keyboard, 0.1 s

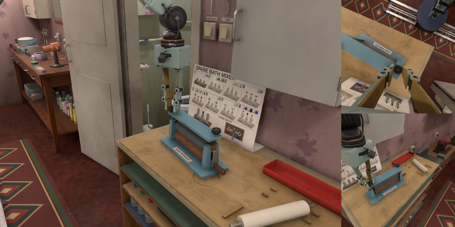R 6 404 1065, 0 100 0, -78 0 63, 31. Base. Camera 591, 0 38 92, 100 0 0

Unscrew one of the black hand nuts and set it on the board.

> q8 x31
